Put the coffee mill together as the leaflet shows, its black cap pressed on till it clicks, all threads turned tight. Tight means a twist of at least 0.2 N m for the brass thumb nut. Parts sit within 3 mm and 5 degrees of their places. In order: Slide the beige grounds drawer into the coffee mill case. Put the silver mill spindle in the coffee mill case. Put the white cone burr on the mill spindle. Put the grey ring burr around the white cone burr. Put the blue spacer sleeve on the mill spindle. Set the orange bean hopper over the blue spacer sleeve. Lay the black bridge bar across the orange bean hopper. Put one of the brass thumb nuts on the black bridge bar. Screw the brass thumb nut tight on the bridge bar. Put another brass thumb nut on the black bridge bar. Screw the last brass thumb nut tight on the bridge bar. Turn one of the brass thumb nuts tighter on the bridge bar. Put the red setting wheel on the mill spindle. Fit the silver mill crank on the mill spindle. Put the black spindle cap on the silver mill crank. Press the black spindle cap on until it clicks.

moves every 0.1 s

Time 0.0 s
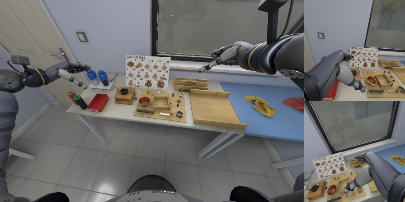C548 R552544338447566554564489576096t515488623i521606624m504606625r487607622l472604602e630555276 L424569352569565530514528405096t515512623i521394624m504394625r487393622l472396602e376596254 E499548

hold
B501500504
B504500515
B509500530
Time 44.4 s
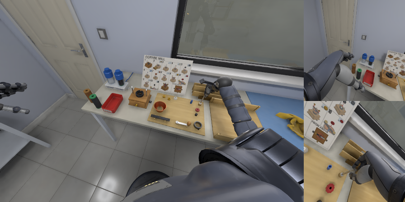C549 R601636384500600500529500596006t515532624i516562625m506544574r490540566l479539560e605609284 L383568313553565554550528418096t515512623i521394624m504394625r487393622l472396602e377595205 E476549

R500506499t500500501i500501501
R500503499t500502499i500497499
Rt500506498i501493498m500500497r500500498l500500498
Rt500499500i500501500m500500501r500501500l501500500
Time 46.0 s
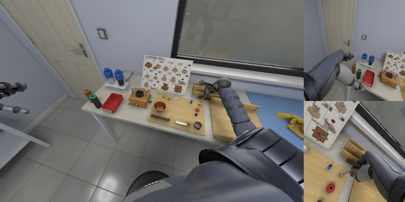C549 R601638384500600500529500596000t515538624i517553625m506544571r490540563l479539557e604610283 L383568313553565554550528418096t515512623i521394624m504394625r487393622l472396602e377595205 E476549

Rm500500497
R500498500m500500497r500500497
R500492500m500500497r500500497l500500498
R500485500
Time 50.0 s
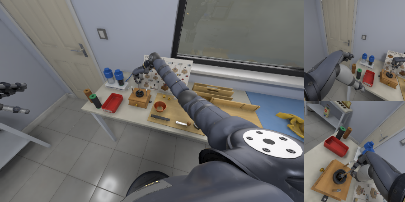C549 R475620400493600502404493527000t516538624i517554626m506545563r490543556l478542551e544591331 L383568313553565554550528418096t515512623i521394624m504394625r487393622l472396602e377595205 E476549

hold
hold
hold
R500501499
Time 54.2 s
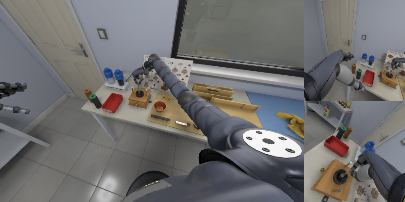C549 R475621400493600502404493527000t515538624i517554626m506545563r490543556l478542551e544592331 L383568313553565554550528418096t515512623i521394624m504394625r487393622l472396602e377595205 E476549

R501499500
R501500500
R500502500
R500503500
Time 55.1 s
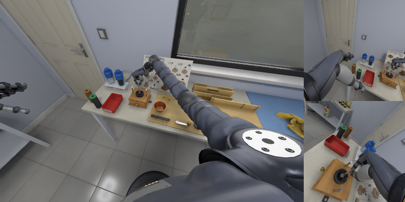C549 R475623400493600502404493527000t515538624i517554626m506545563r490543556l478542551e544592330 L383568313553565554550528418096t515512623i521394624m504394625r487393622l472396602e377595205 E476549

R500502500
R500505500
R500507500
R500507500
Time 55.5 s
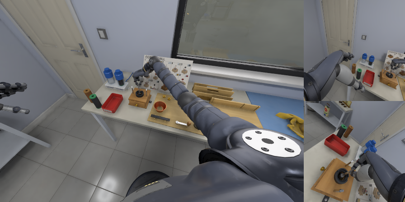C549 R475625400493600502404493527000t515538624i517554626m506545563r490543556l478542551e544593330 L383568313553565554550528418096t515512623i521394624m504394625r487393622l472396602e377595205 E476549

R501505499
R501502499
R500500500
hold
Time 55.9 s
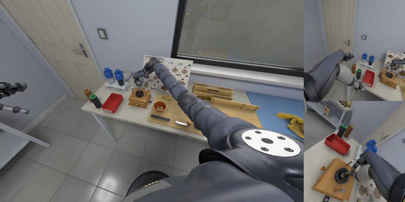C549 R475626400493600502404493527000t515538624i517554626m506545563r490543556l478542551e544594330 L383568313553565554550528418096t515512623i521394624m504394625r487393622l472396602e377595205 E476549

R500500500
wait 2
Rt501506498i501494498
Rt500499500i500499500
Rt500498500i500502500
Rt500497500i500503500
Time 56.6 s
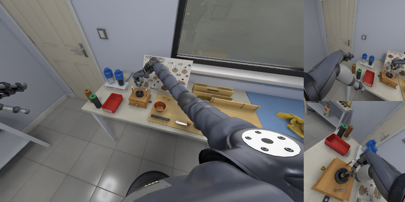C549 R475626400493600502404493527000t515536625i516555626m506545563r490543556l478542551e544593330 L383568313553565554550528418096t515512623i521394624m504394625r487393622l472396602e377595205 E476549

Rt500497500i499504500
Rt500493500i499509500m500500502r500499502l500499501
Rm500497504r500496503l500500503
Rm500500505r500499505l500499503
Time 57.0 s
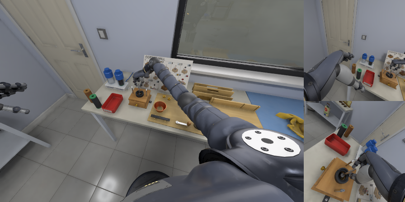C549 R475626400493600502404493527008t515530625i516563626m506543566r490541558l478541553e544594330 L383568313553565554550528418096t515512623i521394624m504394625r487393622l472396602e377595205 E476549

Rm500498506r500499504l501498506
Rm500500507r500502505
Rr500499505l500500503
Rm500501503r500499504l500500502
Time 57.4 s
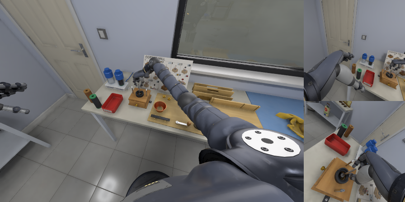C549 R475626400493600502404493527010t515529624i516565626m506543573r490541564l478540558e544594330 L383568313553565554550528418096t515512623i521394624m504394625r487393622l472396602e377595205 E476549

Rm500501502
Rr500500501l501499502
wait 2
R502485500t500493500i499507500
R507471500500501500500t500487500i499513500
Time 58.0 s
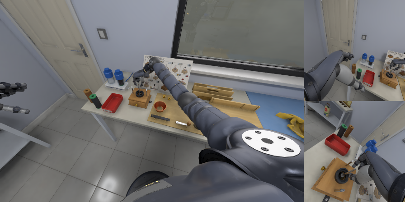C549 R475624400493600502404493527012t515528625i515566626m507544574r490540566l479539560e544593330 L383568313553565554550528418096t515512623i521394624m504394625r487393622l472396602e377595205 E476549

R517472500499508502500
R528484499497514503500
R535497499496516504500
R536505500497516505500i500500499
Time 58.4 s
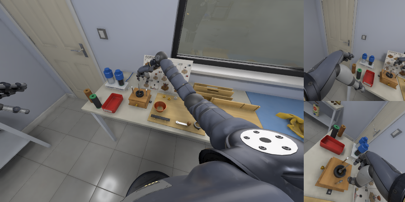C549 R486616400489599500410490543029t515517624i515577626m507544574r490540566l479539560e554596329 L383568313553565554550528418096t515512623i521394624m504394625r487393622l472396602e377595205 E476549

R532509501497517504500
R527510500497517504500
R525510499497517504500
R528512500497518504500
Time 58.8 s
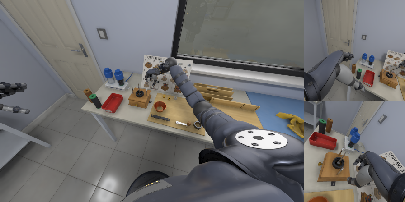C549 R499620400483598500425487565029t515516624i515577625m507544574r490540566l479539560e565603322 L383568313553565554550528418096t515512623i521394624m504394625r487393622l472396602e377595205 E476549

R530514500497518505500
R532515500496518505500
R532515500496517504500
R532515499497517504500
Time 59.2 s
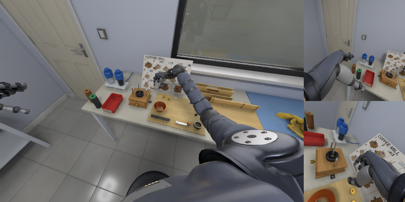C549 R512626400476597500447486584029t515516624i515577625m507544574r490540566l479539560e573609314 L383568313553565554550528418096t515512623i521394624m504394625r487393622l472396602e376595205 E476549

R532515499497518504500
R532515500497518504500
R532515500497517504500
R532516499497517504500
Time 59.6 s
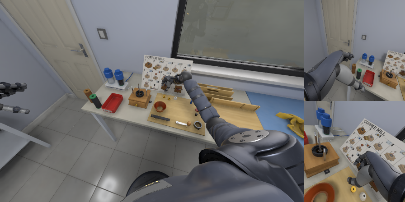C549 R526633400470595503472488595029t515516624i515577625m507544574r490540566l479539560e580613306 L383568313553565554550528418096t515512623i521394624m504394625r487393622l472396602e377595205 E476549

R532516499497518504500
R531515499497518504500
R531515499497518504500
R532516499497518504500
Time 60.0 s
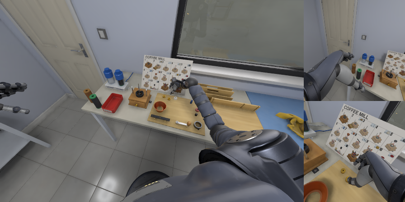C549 R540639399465593508500491600029t515516624i515577625m507544574r490540566l479539560e583617298 L383568313553565554550528418096t515512623i521394624m504394625r487393622l472396602e377595205 E476549

R532516500497517504500
R532515500497517504500
R531515499496518504500
R527515499497517504500
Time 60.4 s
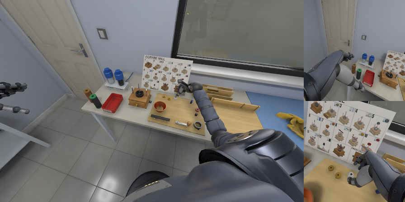C549 R554646400461591513527497596029t515516624i515577625m507544574r490540566l479539560e583620292 L383568313553565554550528418096t515512623i521394624m504394625r487393622l472396602e377595205 E476549

R516516500498511503500
R504515502499505501500
R499511502
R499506501
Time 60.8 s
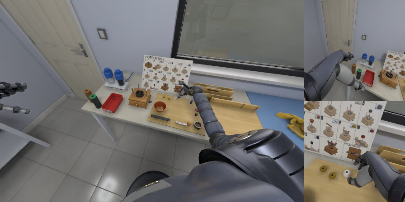C549 R558652400460590516537500593029t515516624i515577625m507544574r490540566l479539560e581622291 L383568313553565554550528418096t515512623i521394624m504394625r487393622l472396602e377595205 E476549

hold
hold
hold
R496508501500501500500
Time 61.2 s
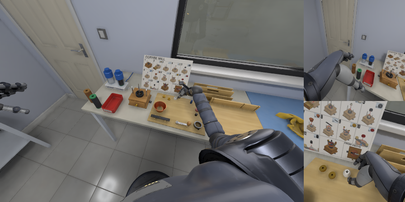C549 R558653400461591516537500593029t515516624i515577625m507544574r490540566l479539560e581622291 L383568313553565554550528418096t515512623i521394624m504394625r487393622l472396602e377595205 E476549

R493515502
R493516502500501500500
R495514502t500504500i500497500
R495513502i501497500m500500499l500500499
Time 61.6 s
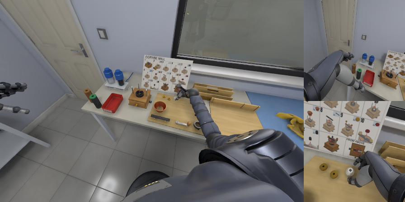C549 R555660401461591516538500592027t515518625i515576625m507544574r490540566l479539560e577623291 L383568313553565554550528418096t515512623i521394624m504394625r487393622l472396602e377595205 E476549

R495512501i500498500m499500500l501500500
R496509501t500503499i500497500l500500499
R497505501t501507499i501493499m500500498r500500498l500500498
R499503501t500502500i500499500m501500500r500500501l499500500
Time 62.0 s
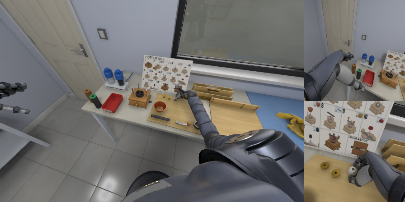C549 R553663402461591516538500592020t516522624i516571625m506544573r490540565l479539558e576624291 L383568313553565554550528418096t515512623i521394624m504394625r487393622l472396602e377595205 E476549

Rt500499500m500500501r500500501l500500501
Rt499497501i499503501
Rt499502500i500497500
Rt499503500i500496500
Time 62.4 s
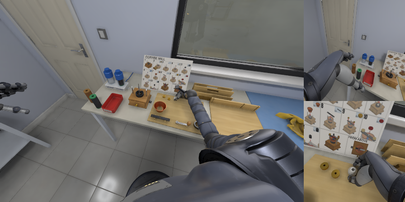C549 R553663402461590516538500592021t516522624i515572625m506543574r490540566l479539560e575624292 L383568313553565554550528418096t515512623i521394624m504394625r487393622l472396602e377595205 E476549

Rt499505500i500495500
Ri499496500
Ri499496500
Rt499501500i500499500
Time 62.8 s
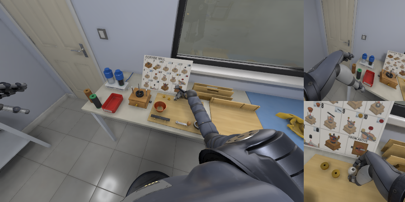C549 R553663402461590516538500592018t516523625i515569626m506543574r490540566l479539560e575624292 L383568313553565554550528418096t515512623i521394624m504394625r487393622l472396602e377595205 E476549

Rt500505499i501496499m500500499r500500499l500500499
Rt500510498i502492498m500500497r500500497l501500497
Ri501492498
Rm500500497r500500497
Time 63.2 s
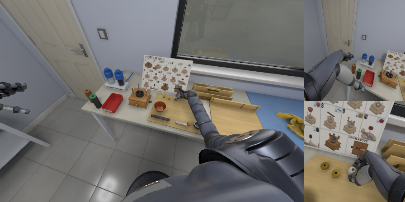C549 R553663402461590516538500592017t516524624i516567625m506544572r490540564l479539557e576624292 L383568313553565554550528418096t515512623i521394624m504394625r487393622l472396602e377595205 E476549

Rm500500497r500500497l501500497
Rm500500497r500500497
Rm500500497r500500497
Rm500500497r500500497l500500498
hold
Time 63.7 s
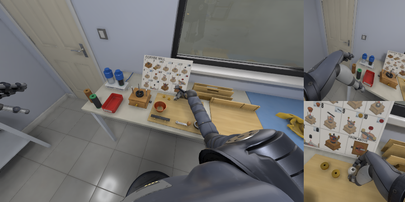C549 R553663402461590516538500592017t516524624i515567625m506544567r491540559l479539554e575624292 L383568313553565554550528418096t515512623i521394624m504394625r487393622l472396602e377595205 E476549

R500501500m500500497r500501497l500501498
R500492500
R498480500i501492498m500500497
R488470500501497499500t500506499i500495499m500501498r499501499l500501499
